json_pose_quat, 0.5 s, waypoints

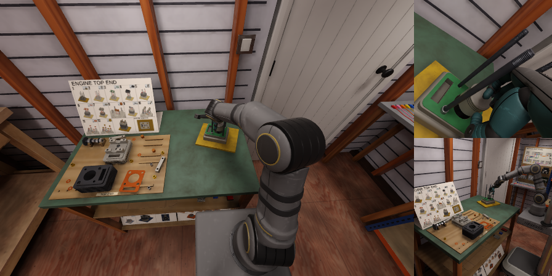R 547 69 129, 3 2 -100, 91 -41 2, 15, tips 14 20 90, 14 58 91, 6 36 62. Base. Camera 17 154 656, 65 -4 -76, -6 -100 0
{"arm": {"position": [0.547, 0.069, 0.129], "rotation": [0.000, -0.838, -0.545, -0.021], "gripper": 0.015, "thumb": [0.014, 0.020, 0.090], "index": [0.014, 0.058, 0.091], "middle": [0.006, 0.036, 0.062]}, "base": [0.000, 0.000, 0.000]}

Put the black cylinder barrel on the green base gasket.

{"arm": {"position": [0.546, 0.069, 0.247], "rotation": [-0.003, -0.838, -0.545, -0.019], "middle": [0.006, 0.037, 0.062]}}
